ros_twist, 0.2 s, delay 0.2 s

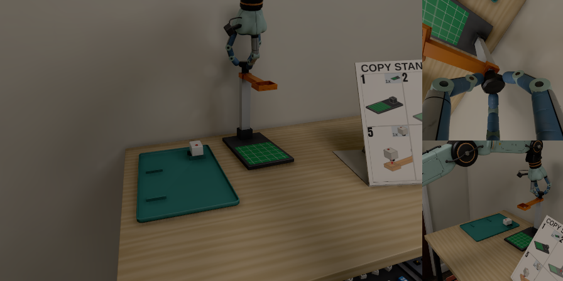R 755 -89 262, 32 -4 -95, 95 5 31, 34, tips 0 -24 145, 23 13 147, -21 14 145. Base. Camera -3 222 355, 89 -23 -39, -26 -96 -4

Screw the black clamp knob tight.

twist: {linear: {x: -0.001, y: 0.000, z: -0.003}, angular: {x: 0.66, y: -0.08, z: -1.90}}
gripper: {position: 0.018}
thumb: {thumb_x: 0.000, thumb_y: 0.008, thumb_z: -0.004}
index: {index_x: 0.000, index_y: 0.000, index_z: 0.000}
middle: {middle_x: 0.001, middle_y: -0.006, middle_z: 0.001}
cmd_vel: {linear: {x: 0.000, y: 0.000}, angular: {z: 0.00}}
